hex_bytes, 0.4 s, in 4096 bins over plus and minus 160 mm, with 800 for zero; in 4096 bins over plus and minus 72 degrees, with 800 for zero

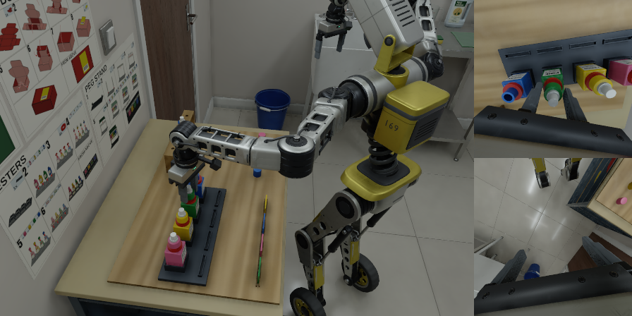R 373 604 1388, 0 100 0, -82 0 -57, 110. L -122 774 766, 0 100 0, -48 0 -88, 41. Base. Camera 899, 1 64 77, 100 -2 0

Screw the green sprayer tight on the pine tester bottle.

8008008008008008000007F78008007F9800264A06800800800
